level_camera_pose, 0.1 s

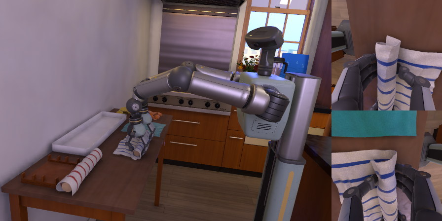R -73 521 1278, 15 99 -2, 98 -15 -13, 34, tips 0 -27 144, 23 25 146, 0 25 146, -23 26 146. L -94 524 1102, 15 99 -2, -98 15 14, 32, tips 0 26 144, 23 -24 146, 0 -24 146, -23 -23 147. Base. Camera 545, 2 27 96, 100 -8 0
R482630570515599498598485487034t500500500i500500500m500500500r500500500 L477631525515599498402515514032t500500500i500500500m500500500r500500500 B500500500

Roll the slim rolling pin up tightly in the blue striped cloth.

R482630570515599498598484487020t500506499i500496499m500496500r500496500 L476631526515599498402515515017t500493499i500503500m500503500r500503499
